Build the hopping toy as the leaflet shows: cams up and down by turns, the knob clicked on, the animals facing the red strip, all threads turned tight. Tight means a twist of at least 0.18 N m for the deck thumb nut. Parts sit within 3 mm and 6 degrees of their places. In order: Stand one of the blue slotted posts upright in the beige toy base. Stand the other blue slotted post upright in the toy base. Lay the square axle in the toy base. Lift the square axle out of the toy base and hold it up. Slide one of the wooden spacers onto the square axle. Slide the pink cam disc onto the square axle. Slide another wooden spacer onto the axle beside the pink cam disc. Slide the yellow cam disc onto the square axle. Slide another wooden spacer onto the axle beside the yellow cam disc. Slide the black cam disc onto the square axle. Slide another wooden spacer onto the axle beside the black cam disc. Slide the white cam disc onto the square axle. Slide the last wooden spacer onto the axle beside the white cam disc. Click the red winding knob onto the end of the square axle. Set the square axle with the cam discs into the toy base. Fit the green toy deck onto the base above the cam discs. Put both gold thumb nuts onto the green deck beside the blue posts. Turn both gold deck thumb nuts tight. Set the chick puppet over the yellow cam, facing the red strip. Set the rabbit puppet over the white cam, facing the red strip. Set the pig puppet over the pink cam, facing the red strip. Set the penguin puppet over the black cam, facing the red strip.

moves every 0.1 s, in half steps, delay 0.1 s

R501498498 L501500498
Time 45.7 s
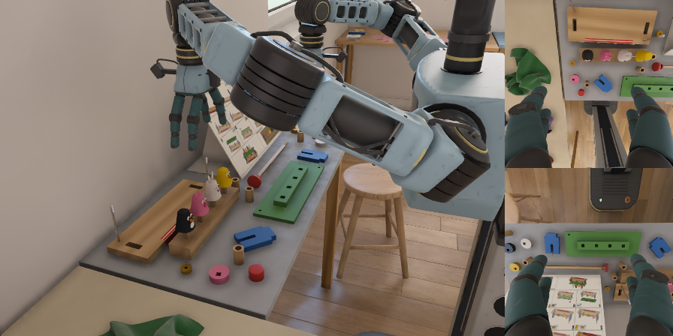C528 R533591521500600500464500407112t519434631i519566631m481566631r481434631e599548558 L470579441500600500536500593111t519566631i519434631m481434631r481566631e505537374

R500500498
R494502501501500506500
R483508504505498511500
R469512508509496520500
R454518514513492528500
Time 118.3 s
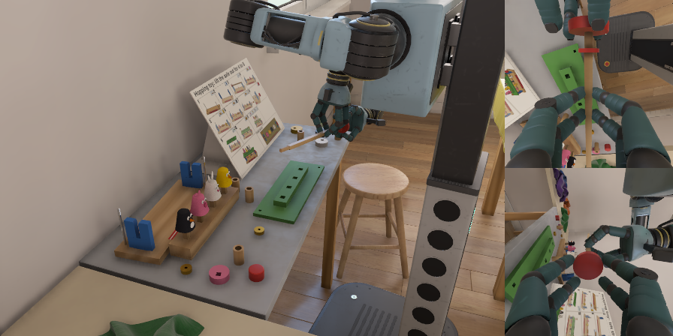C528 R560620542439486422507401513037t519473631i519526631m481521631r481480631e627564610 L547616521485599493577507437002t518509630i519490631m481491631r481509630e494537486

Rm500495500r500506500
Rm500495500r500506500 Li500546453m500546454r500456457
Rm500495500r500506500
Rm500495500r500506500
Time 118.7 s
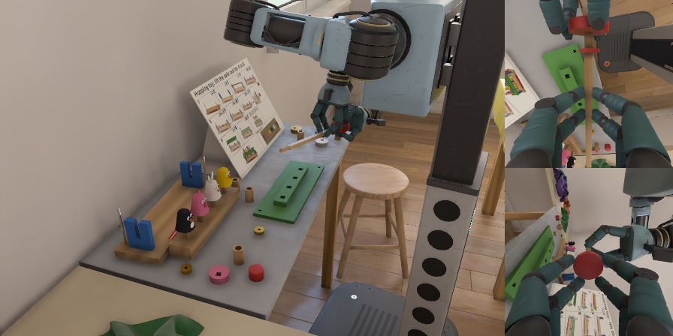C528 R560620542439486422507401512038t519473632i519527631m481516631r481487631e627564610 L547616521485599493577507437002t518509630i519490631m481491631r481509630e494537486

Rm500495500r500506500 Lt501470480
Rm500495500r500506500
Rm500495500
Rm500495500
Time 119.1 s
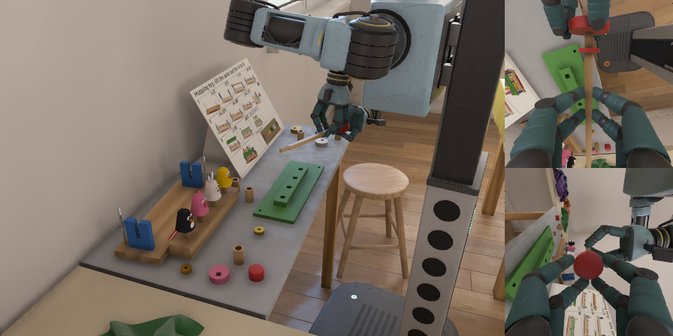C528 R560620542439486422507401512038t519473632i519527631m481510631r481494632e627564610 L547616521485599493577507437002t519509630i519490631m481491631r481509630e494537486

Rt500508498i500490498m500491496r500510495
Rt500520493i500471489m500475484r500527482
Rt500525489i500463482m500467476r500534474
Rt500527488i500460478m500465472r500537470 Lt500476486i500539468m500539469r500463471
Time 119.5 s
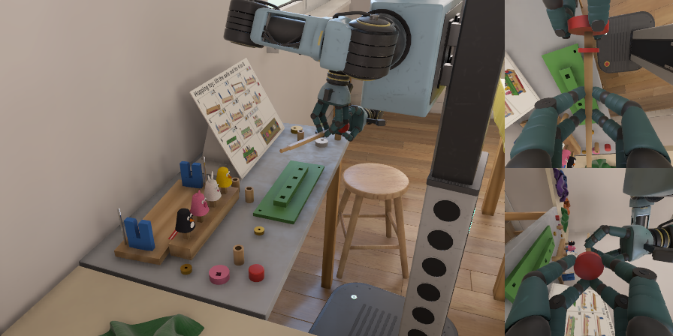C528 R560620542439486422507401513031t519476630i519524631m481506630r481496631e627564610 L547616521485599493577507437002t519509630i519490631m481491631r481509630e494537486

Rt500525489 Lt500492496i500516492m500516492r500485493
Lt500501500i500499500m500499500r500501500
Lt500503500i500497500m500497500r500503500
Rt499524490 Lt500505500i500496500m500495500r500504500
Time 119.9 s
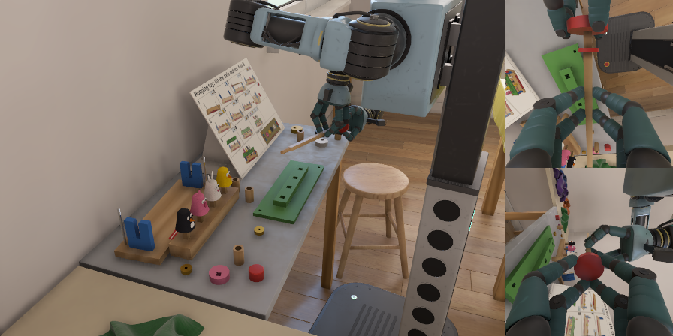C528 R560620542439486422507401513029t519478629i519523631m481506630r481496631e627564610 L547616521485599493577507437006t519511630i519488631m481489631r481512631e494537486

Lt500515500i500486499m500485499r500513499
Ri500460477m500465472r500537469 Lt500513501i500487500m500487500r500513500
Rt499525489i500459476m500464471r500537468 Lt500508501i500491500m500491500r500509500
Rt499526489i500458475m500464470r500538467 Li500497500
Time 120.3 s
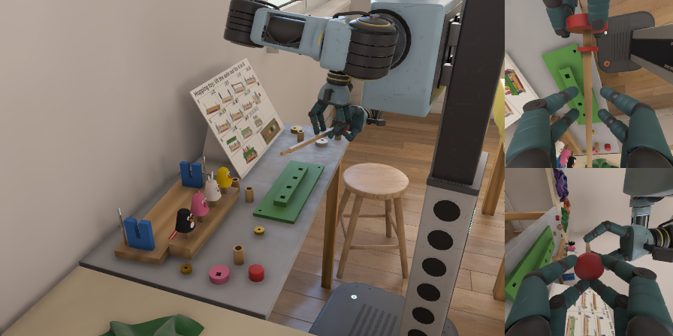C528 R560620542439486422507401512029t519478629i519523630m481506630r481496631e627564610 L547616521485599492577507437031t519524631i519476631m481477631r481523631e494537486

Rm500463469r500539466
Rt500527488i500457474m500462468r500539465 L501498498t500501500i500499500m500499500r500501500
Ri500456472m500462466r500540463 L501492498
Rt499528487i500455471m500461465 L504482499
Rt499529486i500455470m500460464r500541461 L506460500
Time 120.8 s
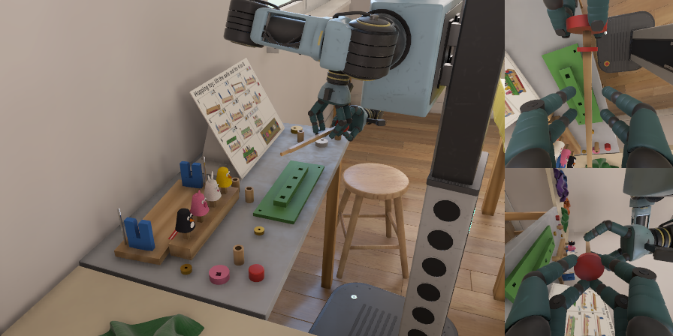C528 R560620542439486422507401512029t520478629i519523630m481506630r481497631e627564610 L547615521485599492577507437035t519526631i519474631m481475631r481525631e494537486

Ri501454469m500460463r500541460 L503444503500496500500
Rt499530485i501453468m500459462r500542459 L475446508501478498500
Ri501453467m500459461r500542458 L439462513503456495500
Rt499531485i501452466m500458460r500543457 L404496504504434493500
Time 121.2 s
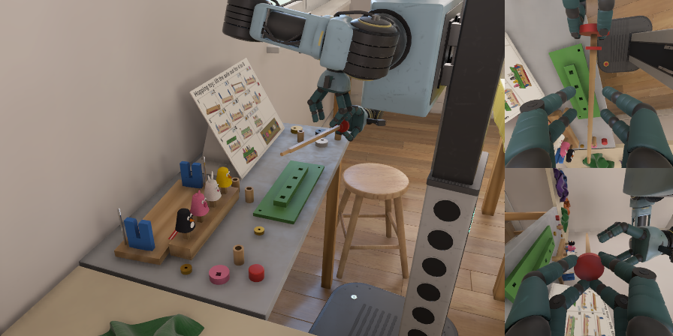C528 R561620542439486422507401512028t519478629i519523630m481506630r481497631e627564610 L545607522486599492582507442035t519526631i519474631m481474631r481525631e494533484

Rt499531484i501452464m500458458r500543455 L384526490506422492500e452512407
Rt499532483i501451463r500544454 L383550470504416493500
Ri501451462m500457456r500544453 L389562454502414493500
L397570441498412492500
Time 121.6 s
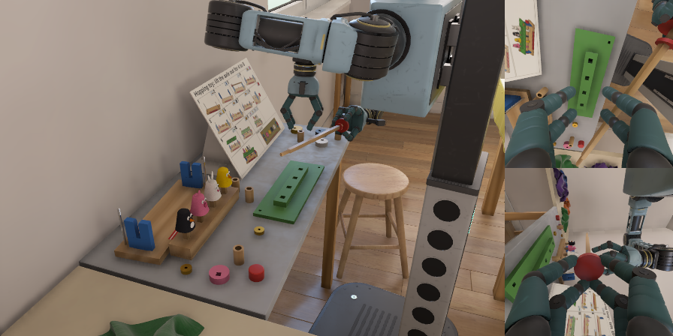C528 R560620542439486422507401512028t519478629i519523630m481506630r481497631e627564610 L526611520496599490599503486035t519526631i519474631m481474631r481525631e486535468

L401574434496412493500
L404576429494412493500
L407576426493414496500
L411574425491416496500
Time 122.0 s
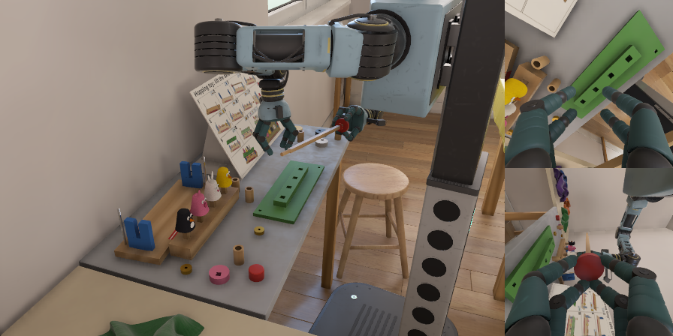C528 R560620542439486422507401512028t519478629i519523630m481506630r481497631e628564610 L508624509507599489592498539035t519526631i519474631m481474631r481525631e481542450

L418570428488420495500e504526435
L433556440489434497500
L454540456491454498500
L473520476496476501500
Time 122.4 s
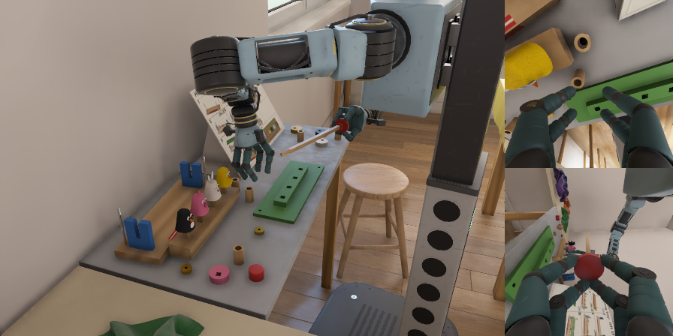C528 R560620542439486422507401512028t519478629i519523630m481506630r481497631e627564610 L495636498516598488565499576035t519526631i519474631m481474631r481525631e482547437

L489508490498490500500
hold
hold
hold
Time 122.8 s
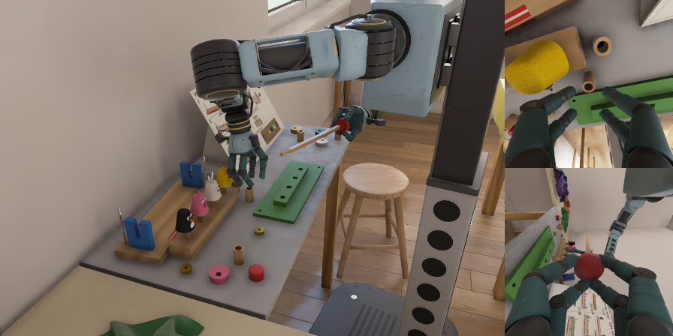C528 R560620542439486422507401512028t519478629i519523630m481506630r481497631e627564610 L493638496517598488559500581035t519526631i519474631m481474631r481525631e482548435

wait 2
L501498498
L501500498
L503510497
L507524494
L508538492
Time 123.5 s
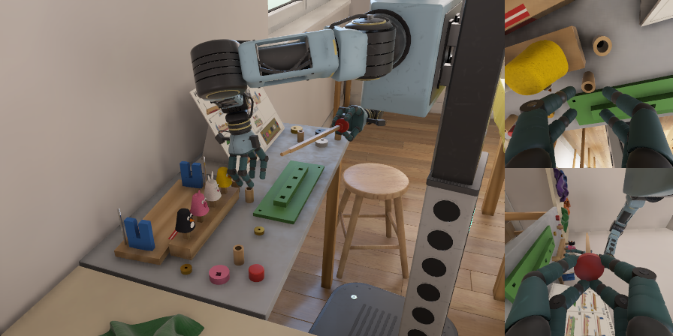C528 R560620542439486422507401512028t519478629i519523630m481506630r481497631e627564610 L493639495517598487559500580035t519526631i519474631m481474631r481525631e482548435

L510546489
L510546489
L508540492t500494500i500505500m500505500r500495500
L505524495t500490500r500491500
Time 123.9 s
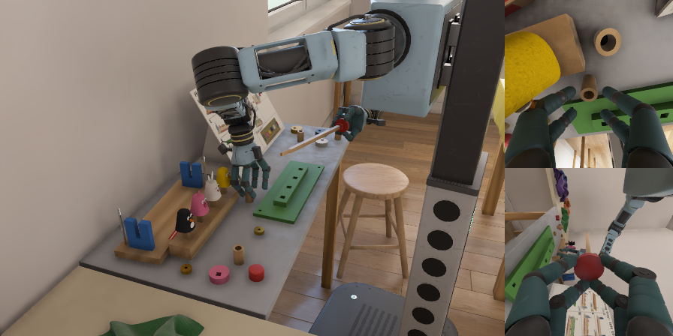C528 R560620542439486422507401512028t519478629i519523630m481506630r481497631e627564610 L494647494517598487560500580035t519526631i519474631m481474631r481525631e482552436

L503510497t500495500i500505500m500505500r500496500
Rt500532484i501451461 Lt500495500i500505500m500505500r500496500
Li500505500m500505500r500497500
Lt500499500i500502500m500502500r500499500
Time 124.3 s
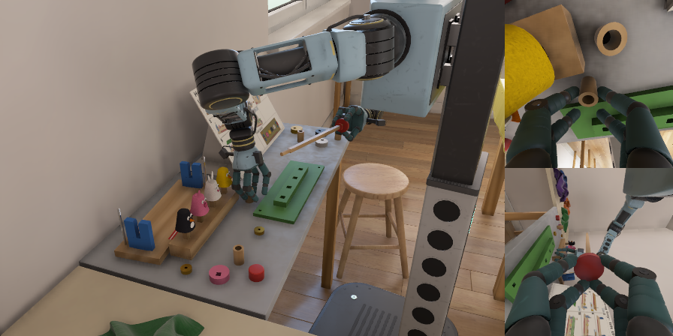C528 R560620542439486422507401512028t519478629i519522630m481505630r481497631e627564610 L495649494517598487559500580021t519518631i519480631m481481631r481519631e482553436

Lt500496498i500506498m500505498r500495498
Lt500495498i500508497m500506497r500494498
L500498498t500494498i500509497m500507498r500493498
Ri501451462 L500486498
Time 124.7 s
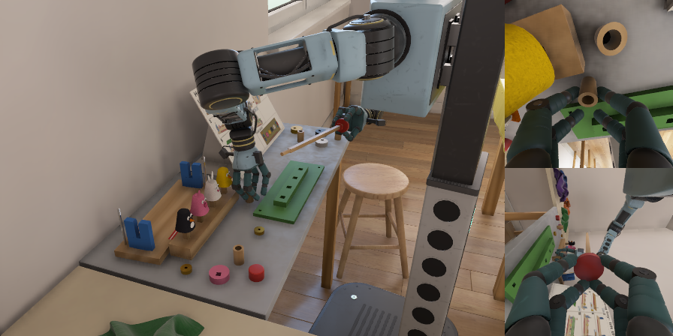C528 R560620542439486422507401512028t520478629i519522630m481505630r481497631e627564610 L495649494517598487559500580018t519516631i519482631m481486629r481514629e482553436

Ri501451462 L501468498502500500500
Ri501451461 L504444493505502497500
Ri501451461 L508426482514506488500
Rt498532484i502451461 L513424453535516468500
